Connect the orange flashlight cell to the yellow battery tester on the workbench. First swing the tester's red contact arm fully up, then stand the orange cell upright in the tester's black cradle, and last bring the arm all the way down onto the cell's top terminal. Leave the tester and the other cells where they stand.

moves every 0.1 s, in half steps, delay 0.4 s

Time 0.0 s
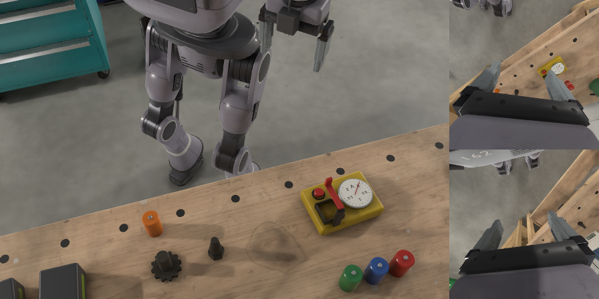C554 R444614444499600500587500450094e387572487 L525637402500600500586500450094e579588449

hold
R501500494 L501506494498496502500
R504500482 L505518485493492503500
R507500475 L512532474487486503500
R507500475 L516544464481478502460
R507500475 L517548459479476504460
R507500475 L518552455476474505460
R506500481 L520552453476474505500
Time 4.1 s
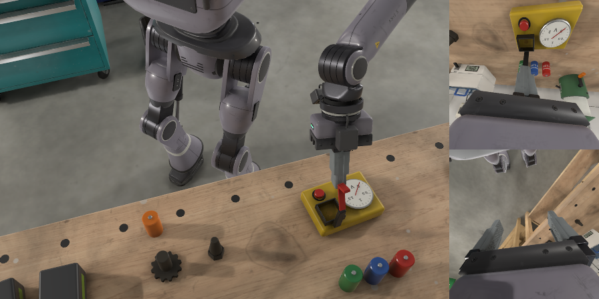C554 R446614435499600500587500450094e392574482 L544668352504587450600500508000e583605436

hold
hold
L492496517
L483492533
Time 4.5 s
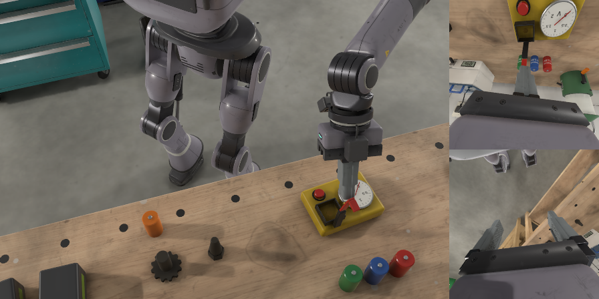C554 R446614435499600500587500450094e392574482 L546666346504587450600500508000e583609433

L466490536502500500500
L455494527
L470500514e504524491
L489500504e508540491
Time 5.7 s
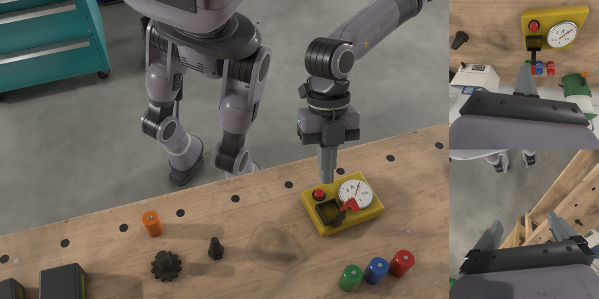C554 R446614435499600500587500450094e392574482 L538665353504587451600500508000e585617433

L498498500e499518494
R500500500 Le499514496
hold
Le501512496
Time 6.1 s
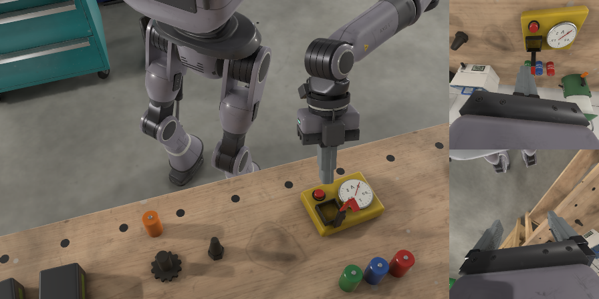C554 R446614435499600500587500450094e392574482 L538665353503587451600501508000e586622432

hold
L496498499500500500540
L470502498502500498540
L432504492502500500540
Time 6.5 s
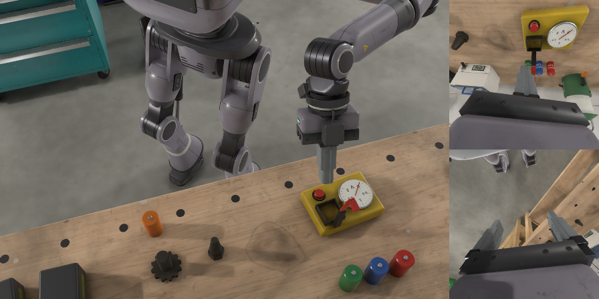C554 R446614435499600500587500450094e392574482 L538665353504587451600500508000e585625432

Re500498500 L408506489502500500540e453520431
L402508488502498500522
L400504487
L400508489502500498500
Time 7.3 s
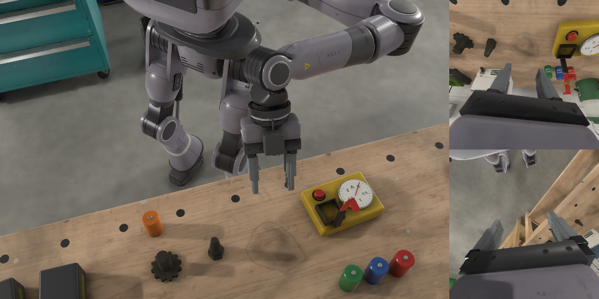C554 R446614435499600500587500450094e392574482 L514667351504588453600500509053e572631413

L402508488502500500500
L402512490502500500500e414502470
L414516490e421500477
L426520491e433506486
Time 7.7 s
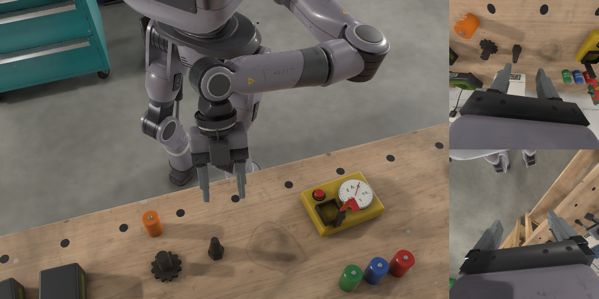C554 R446614435499600500587500450094e392574482 L490668347504589455600500509053e555634400

L436526493502500500500e437506489
L442528494
L452526494
L462522494500500502500
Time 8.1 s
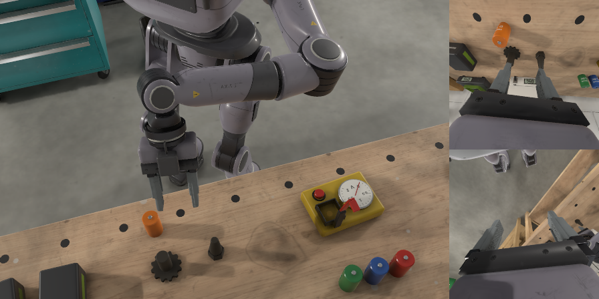C554 R446614435499600500587500450094e392574482 L470671345505590457600499509053e536635393

L480516498
hold
L500500500
hold
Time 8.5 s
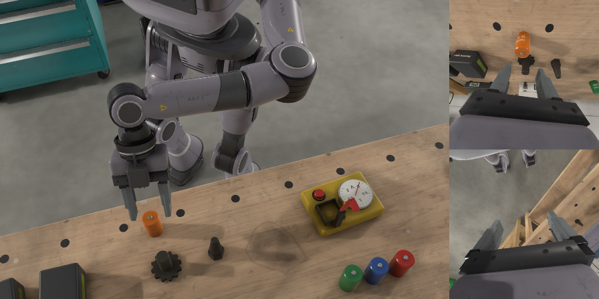C554 R446614435499600500587500450094e393575482 L457677344505591458600500510053e523637392

L500500500
L499512504
L500528508
L500542508
L501550506
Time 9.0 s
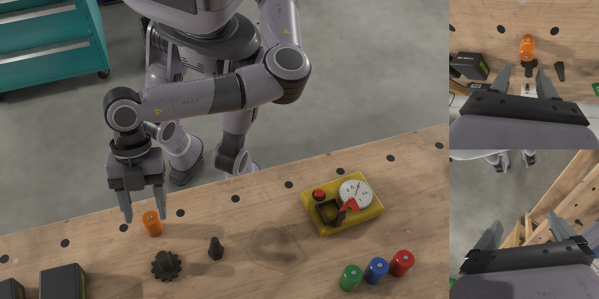C554 R446614435499600500587500450094e392575482 L456678343504591458600500510053e520638392

L502548502
L500540500
L500524500
hold
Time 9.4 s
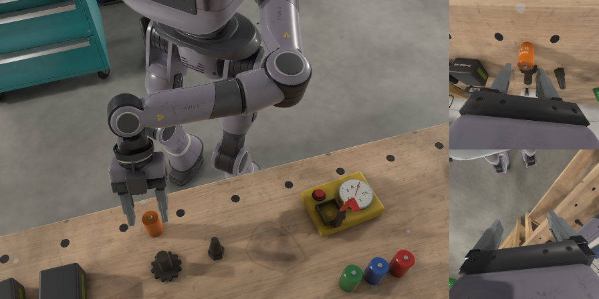C554 R446614435499600500587500450094e392575482 L456685345504591458600500510053e521641392

hold
L500500500500500500460
L500500500500500500460
L500500500500500500460
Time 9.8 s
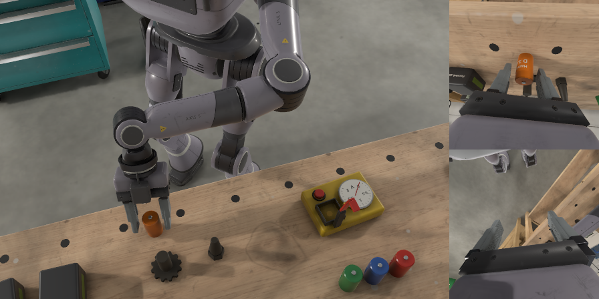C554 R446614435499600500587500450094e392575482 L456693345504591458599500510053e521645393

hold
hold
L500500500500500500490
L500500500500500500490
L500500500500500500490
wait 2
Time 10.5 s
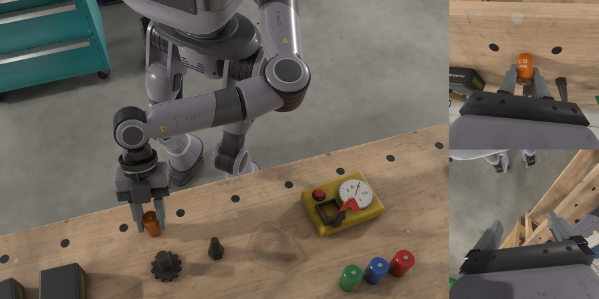C554 R446614435499600500587500450094e392575482 L456693345504590458599500510032e521645393

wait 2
L500480500
L500456500500498500500
L500428500500494500500
L504414501500494500500e495458495
L516422501500494500500e505458495
L535440501500492500500
L557464502500492500500
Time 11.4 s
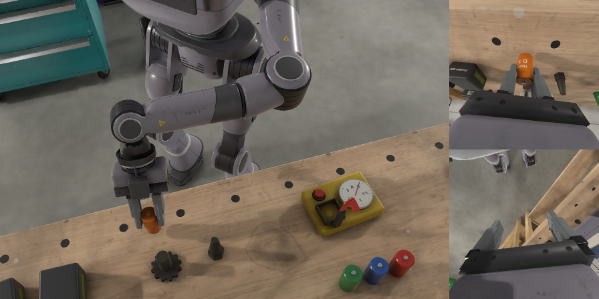C554 R446614435499600500587500450094e392575482 L456688345504590458599500511032e521643392

L575478504500494500500
L592494507502494500500
L601502507502492500500
L605504506500492498500
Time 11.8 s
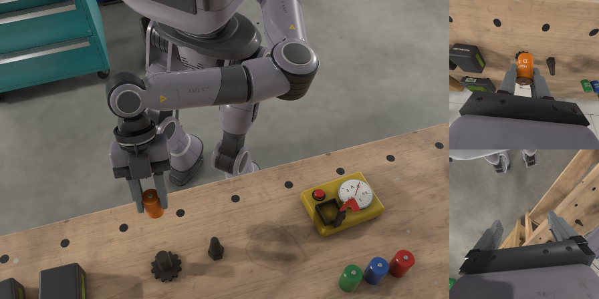C554 R446614435500600500587500450094e392575482 L461671345507590458599500516032e523635392

L605502506500492498500
L605502508500494500500e587492541
L605504508500494500500e586486547
L605504506500492500500
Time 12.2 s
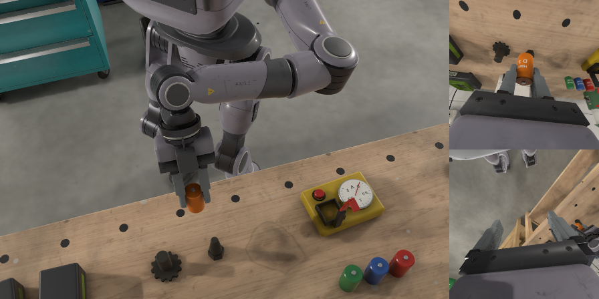C554 R446614435500600500587500450094e392574482 L482670347509591459598500521032e540635394

L605504506502492500500
L605502508502492500500
L603502507500492498500
L599502506500494498500
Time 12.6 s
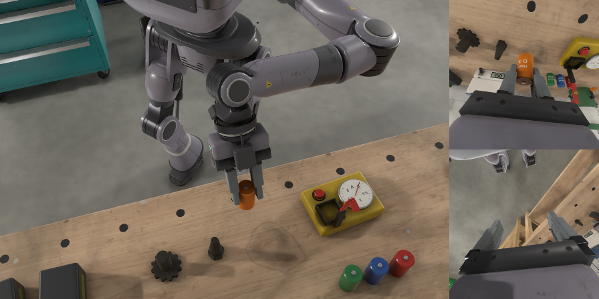C554 R446614435499600500587500450094e392574482 L506670348511590459596500526032e560634403

L591506505500494500500
L569518500500494500500
L550530496
L528534492
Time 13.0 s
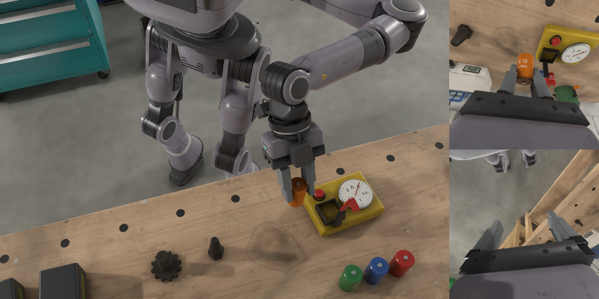C554 R446614435499600500587500450094e392574482 L529671350514591460595500532032e574632416

L514532491
L503520495
hold
hold
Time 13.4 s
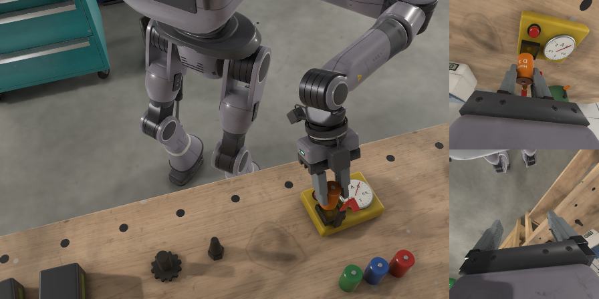C554 R446614435499600500587500450094e392574482 L543676349515591461594500535032e582629425

L500498500
L500500500
L502508500500498500500
L505518503
L504524501
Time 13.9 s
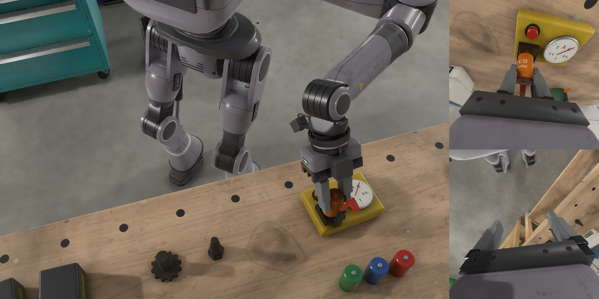C554 R446614435499600500587500450094e392574482 L544680348515591460594500535032e582630425

L502526500
L502532500
L502534500
L502526498
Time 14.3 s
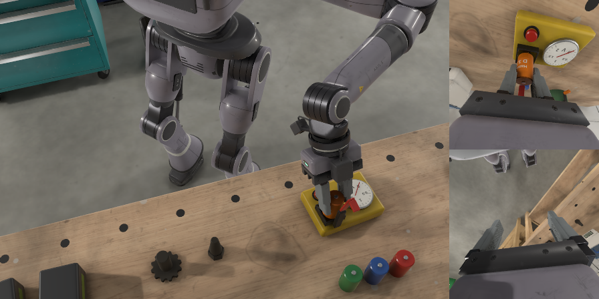C554 R446614435499600500587500450094e392574482 L544682348515591460593500536032e582630425

L502522498
L502516498
L502508498
L502506498
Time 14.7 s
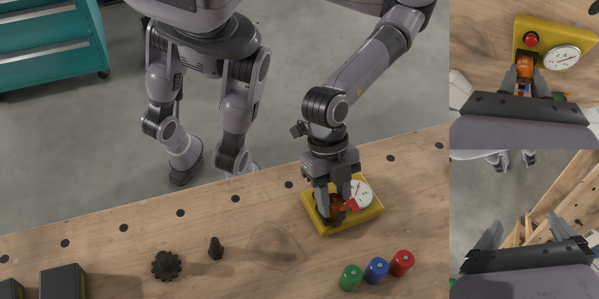C554 R446614436500600500587500450094e392574482 L544685348515590459593500536032e582630425

hold
hold
L500500500500500500500
hold
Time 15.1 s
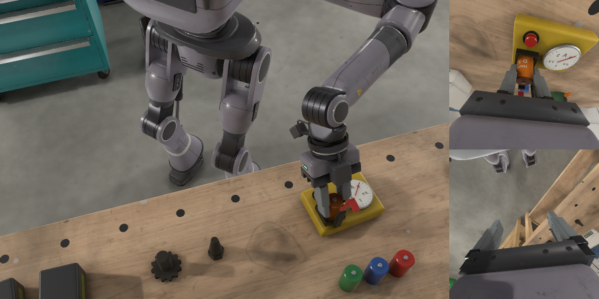C554 R446614435500600500587500450094e392574482 L544685348515590460593500536032e582630425

hold
hold
L500500500500500500512
hold
hold
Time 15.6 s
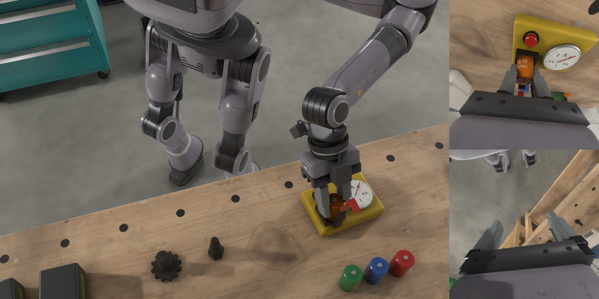C554 R446614435499600500587500450094e392574482 L544685348515590460593500536032e582630425

hold
L500496500502500500500
L500484498508500502500
L503466496511500504500
L503446496515500505500
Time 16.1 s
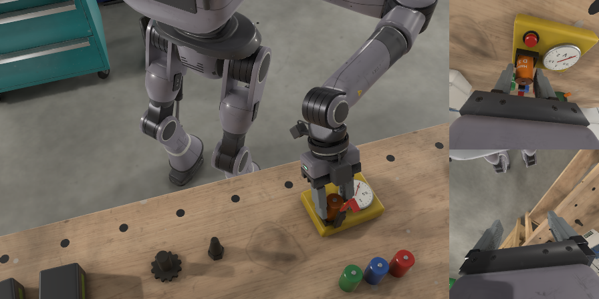C554 R446614435499600500587500450094e392574482 L544685348515590460593500536044e582630425

L504434491517498506500
L507436477519498506500
L511448466519500506500
L515464460517500506500
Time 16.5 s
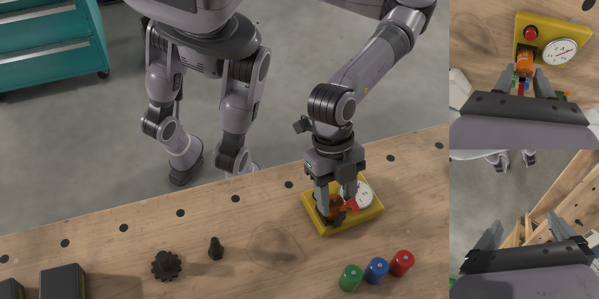C554 R446614435499600500587500450094e392574482 L545681348513593464593500536044e581630424

L515476460513500505481
L513490466509500504500
L511500478508498502500
L506502489
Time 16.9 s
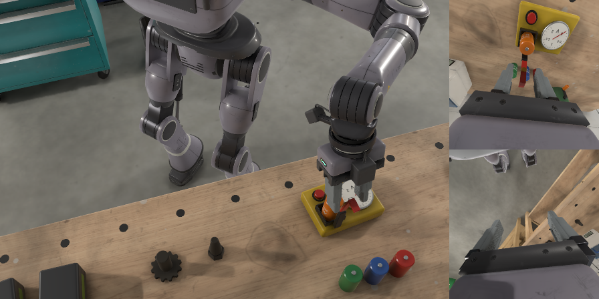C554 R446614435499600500587500450094e392574482 L547667342508598480593500536044e576631417

hold
L500500500
hold
hold
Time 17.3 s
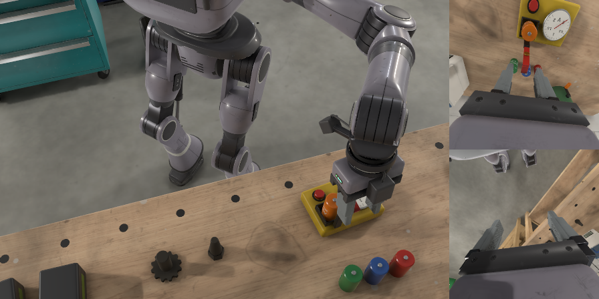C554 R446614435499600500587500450094e392574482 L549665336505599488593500536036e568631409

hold
L500500500500500500485
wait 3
L500500500496500499500
L500498502490500498500
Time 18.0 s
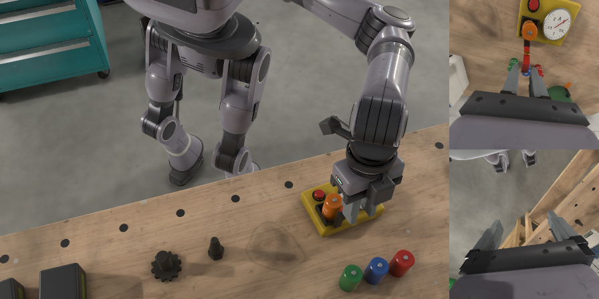C554 R446614435499600500587500450094e392574482 L549665336505599487593500536025e567631409

L499496506485500495500
L496496509475500491500
L495494513470500488500
L493496515468500487500
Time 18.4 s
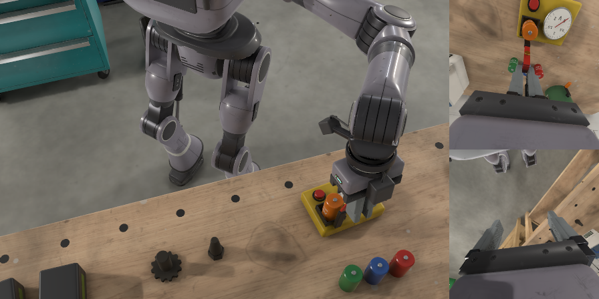C554 R446614435499600500587500450094e392574482 L549665336506599485593500536012e568631409

L493498515468500487500
L492498517468500487500
L493500515470500489500
L493502515473502490500
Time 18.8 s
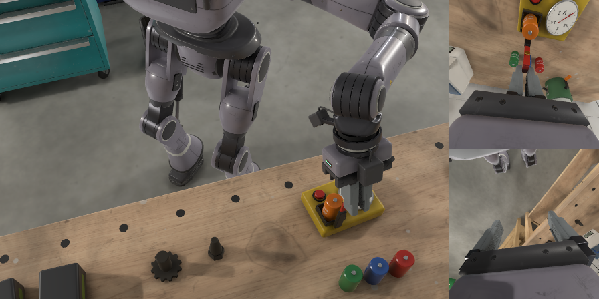C554 R446614435499600500587500450094e392574482 L548663338513593466593500536012e575631416

L490506520481502492500
L486514530491500496500
L484524537496500499500
L484536537
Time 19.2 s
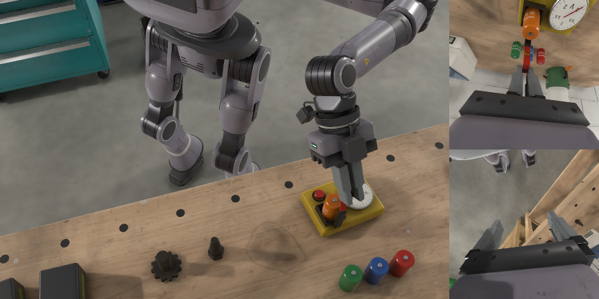C554 R446614435499600500587500450094e392574482 L547662342522580444593500536012e582629425

L487542532
L491540523
L495534513
L497524505
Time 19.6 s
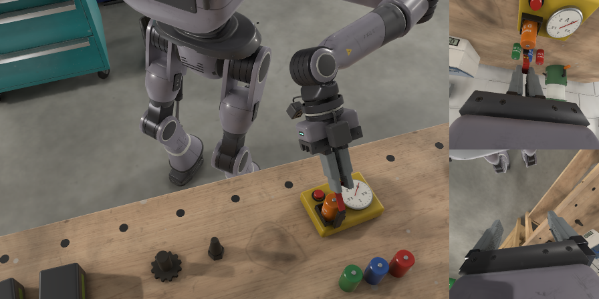C554 R446614435499600500587500450094e392574482 L544664348524574437593500536012e585627430

L499514504
hold
hold
hold
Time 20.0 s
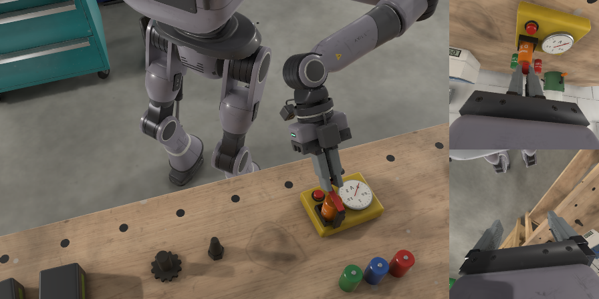C554 R446614435499600500587500450094e392574482 L542673354524574437593500536012e586627432

L500500500500500500500
hold
hold
hold
L500500498500500500516
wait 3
L500500500
hold
